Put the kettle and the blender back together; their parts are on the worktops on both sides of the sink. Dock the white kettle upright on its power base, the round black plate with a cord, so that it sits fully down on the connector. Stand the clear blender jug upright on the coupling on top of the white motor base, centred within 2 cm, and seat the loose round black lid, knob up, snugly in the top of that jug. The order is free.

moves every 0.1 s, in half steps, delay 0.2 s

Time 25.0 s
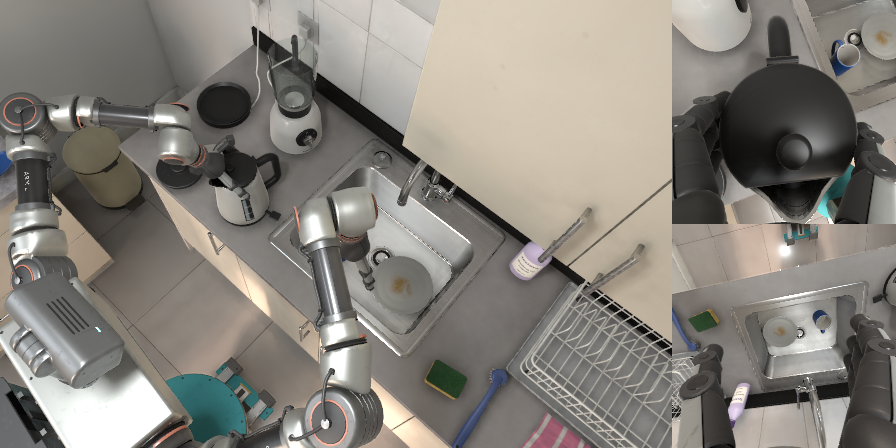C564 R514759358500600500433500574126t500425645i523574647m500574647r477574647e511717273 L442812443549584522541500409125t500578643i523440647m500435647r477437647e331749437

Lt500472504i500516502m500523503r500518502
Lt500475503i500518502m500524503r500519502
Lt500476503
hold
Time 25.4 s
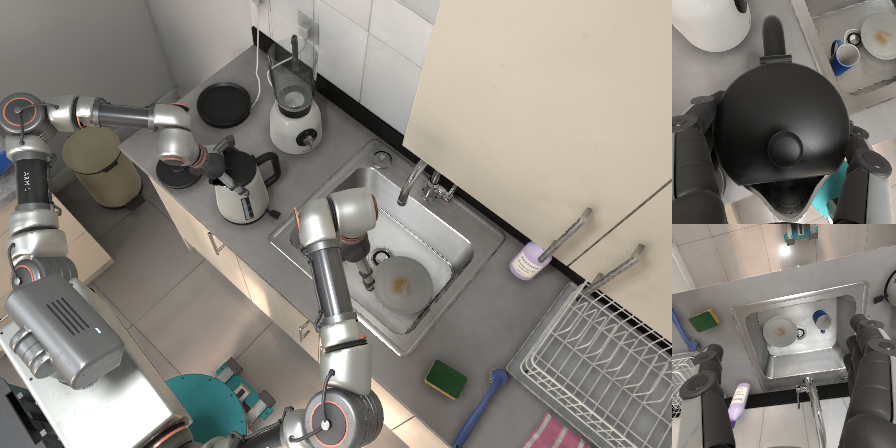C564 R515759357500600500433500574126t500425645i523574647m500574647r477574647e511717273 L442812443549584522541500409115t500565647i523438647m500432646r477434647e331749437

hold
L499480502
L499460502
L499432502
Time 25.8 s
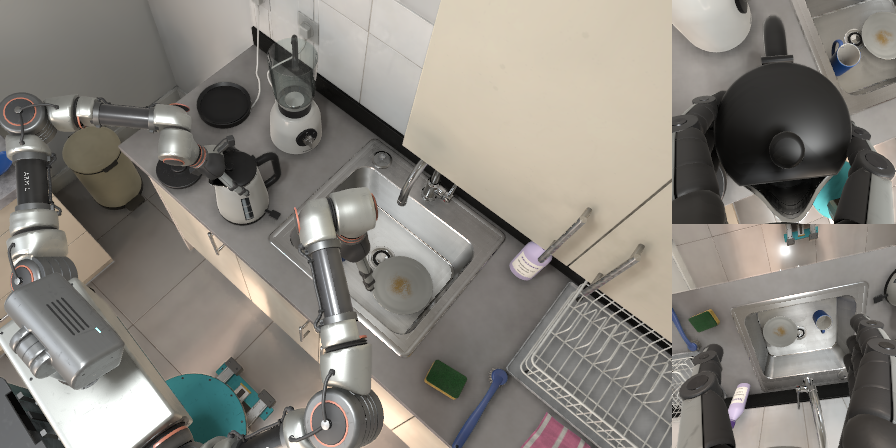C564 R515759357500600500433500574126t500425645i523574647m500574647r477574647e511717273 L442812443549584523541501409115t500567646i523440648m500434646r477435647e331749437

L496416501501498498500
L484408514501490498500
L472422532501482498500
L462452552502476501500e478488490
